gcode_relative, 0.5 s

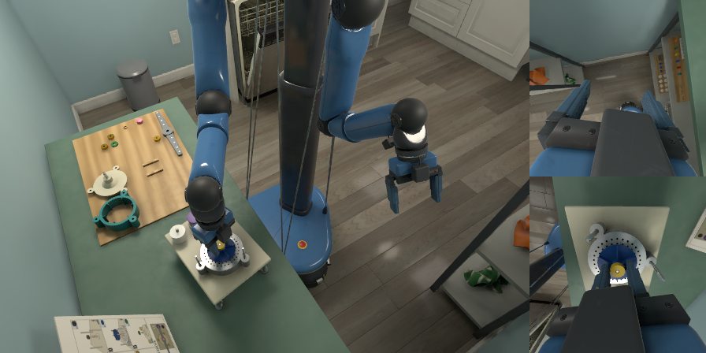R 560 106 145, 0 0 -100, 99 -14 0, 31. L 254 497 237, 24 40 -88, 66 -73 -15, 94. Base. Camera 838 447 930, -52 -35 -78, -52 86 -4

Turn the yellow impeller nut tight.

T1 G91 G1 X0.2 Y0.5 Z-0.1 A0.1 B0.1 C40.7 S13.5
